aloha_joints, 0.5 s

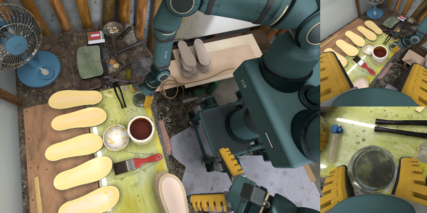R joints 22 74 -8 99 148 29 -17, 546 -255 28, 52 20 -83, 37 -93 1, 70. L joints -1 13 -9 139 101 33 15, 473 115 456, 55 -65 -52, -81 -58 -13, 87. Torso joints 100. Camera 594 64 885, -15 -28 -95, -96 27 7
[-0.011, 0.232, -0.161, 2.429, 1.756, 0.576, 0.255, 1.00, 0.392, 1.293, -0.146, 1.726, 2.587, 0.500, -0.302, 0.80, 0.100]

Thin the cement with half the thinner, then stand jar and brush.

[-0.011, 0.231, -0.161, 2.430, 1.756, 0.576, 0.255, 1.00, 0.379, 1.257, -0.148, 1.763, 2.588, 0.498, -0.301, 0.52, 0.100]
